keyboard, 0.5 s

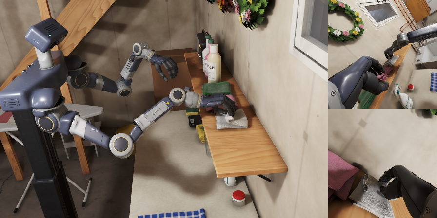R 219 654 1172, 61 80 -3, 79 -61 -3, 1, tips 9 43 122, 23 57 125, 4 62 127, -13 55 123, -28 53 109. L -28 575 1428, 38 84 -39, -58 54 61, 30, tips 15 -24 124, 21 -69 125, 4 -69 125, -13 -69 122, -28 -71 109. Base. Camera 1170, -4 46 89, 100 9 0

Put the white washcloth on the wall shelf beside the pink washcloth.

R> a8 e1 j1 x1 thumb -2 -16 10 index 0 9 4 middle -1 7 3 ring 0 4 1 little 0 5 0
